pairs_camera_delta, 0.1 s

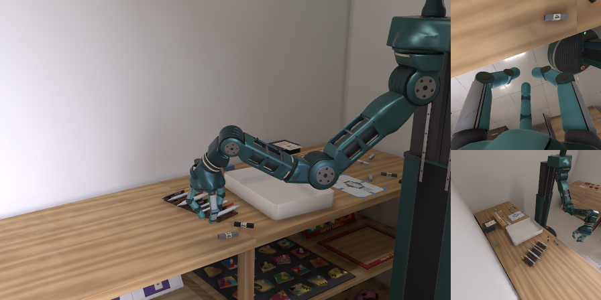R -45 182 1450, 4 90 43, 98 6 -20, 25, tips 0 -21 152, 18 10 152, -18 10 152. Base. Camera 747, 0 -95 -30

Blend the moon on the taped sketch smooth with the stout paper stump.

position x=+10 y=-14 z=+61 rotation rx=+0.1 ry=+6.4 rz=+1.4 grip=+1 thumb thumb_x=+0 thumb_y=+0 thumb_z=+0 index index_x=+0 index_y=+1 index_z=+0 middle middle_x=+0 middle_y=+1 middle_z=+0
